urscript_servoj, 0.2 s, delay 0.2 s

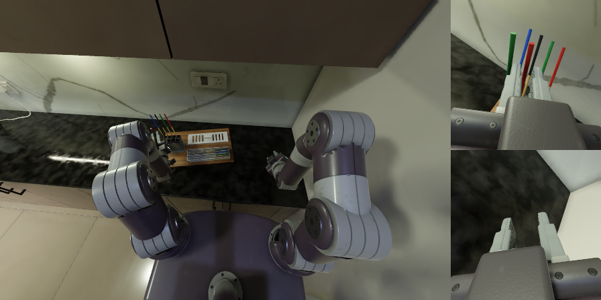R joints 0 7 47 127 0 -56 -55, 440 -191 324, 82 -1 -58, 47 -58 67, 34. L joints 26 22 64 94 0 -93 15, 491 402 366, 90 44 6, 41 -88 25, 16. Torso joints 774. Base. Head 5 54. Camera 15 7 944, 58 5 -81, 9 -100 0
servoj([0.0066, 0.1137, 0.8227, 2.2239, 0.0013, -0.9776, -0.9602]) # right
rq_move(164) # right
servoj([0.4605, 0.3773, 1.1211, 1.6333, -0.0035, -1.6189, 0.2534]) # left
rq_move(212) # left
set_torso([0.774])
set_base([0.000, 0.000, 0.0000])
set_head([0.0876, 0.9436])

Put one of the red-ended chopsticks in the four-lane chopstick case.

servoj([0.0059, 0.1131, 0.8228, 2.2246, 0.0023, -0.9779, -0.9603]) # right
servoj([0.4621, 0.4001, 1.0921, 1.5967, -0.0052, -1.5750, 0.2538]) # left
rq_move(255) # left
